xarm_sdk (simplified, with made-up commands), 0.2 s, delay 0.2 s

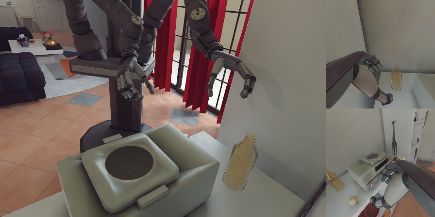R 569 318 172, 32 65 -69, 92 -38 7, 54, tips 15 7 140, 21 76 141, 4 77 140, -12 77 136, -27 80 121. L 595 576 224, 63 2 -78, -33 -90 -29, 82, tips 15 6 140, 21 -90 141, 4 -90 141, -12 -91 136, -28 -94 121. Camera 1151 447 447, -87 -9 -48, -15 99 8
right.set_servo_cartesian([569.3, 317.7, 172.1, 174.5, -46.0, 71.5])
right.set_gripper_position(403)
right.move_thumb(15.3, 7.5, 139.7)
right.move_index(21.0, 76.4, 140.5)
right.move_middle(4.1, 76.9, 140.2)
right.move_ring(-12.5, 76.9, 136.0)
right.move_little(-27.3, 80.1, 120.8)
left.set_servo_cartesian([594.7, 576.1, 224.4, -159.4, -33.8, -32.2])
left.set_gripper_position(607)
left.move_thumb(15.1, 6.4, 139.6)
left.move_index(21.0, -90.2, 140.7)
left.move_middle(4.1, -90.0, 140.6)
left.move_ring(-12.5, -91.1, 136.0)
left.move_little(-27.6, -94.0, 120.8)

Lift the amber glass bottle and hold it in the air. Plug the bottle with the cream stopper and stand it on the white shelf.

right.set_servo_cartesian([573.8, 380.6, 137.8, 169.2, -46.9, 77.8])
right.set_gripper_position(405)
right.move_thumb(15.4, 7.2, 139.7)
right.move_index(20.9, 76.7, 140.8)
right.move_middle(4.1, 77.1, 140.6)
right.move_ring(-12.5, 76.8, 136.0)
left.set_servo_cartesian([643.5, 612.3, 178.4, -163.9, -51.9, -23.7])
left.set_gripper_position(610)
left.move_thumb(15.2, 6.9, 140.1)
left.move_index(20.9, -90.8, 140.7)
left.move_middle(4.1, -89.1, 140.5)
left.move_ring(-12.5, -91.0, 136.0)
